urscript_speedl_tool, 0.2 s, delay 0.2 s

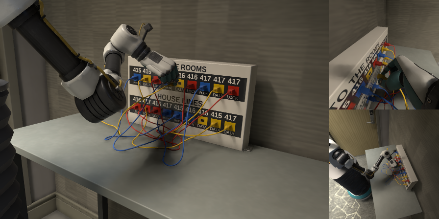R 30 153 952, 34 81 48, 82 -1 -57, 3, tips 17 34 124, 16 59 126, 6 45 62, -10 43 56, -22 42 51. Base. Camera 1219, 1 26 97, 100 -3 0

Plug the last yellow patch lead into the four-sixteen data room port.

speedl(in_tool([0.000, -0.002, 0.000, 0.00, 0.00, 0.00]), a=5)
rq_move(255)
set_thumb([0.000, 0.000, 0.000])
set_index([0.000, 0.000, 0.000])
set_middle([0.000, 0.000, 0.000])
set_ring([0.000, 0.000, 0.000])
set_little([0.000, 0.000, 0.000])
set_base([0.000, 0.000, 0.00])
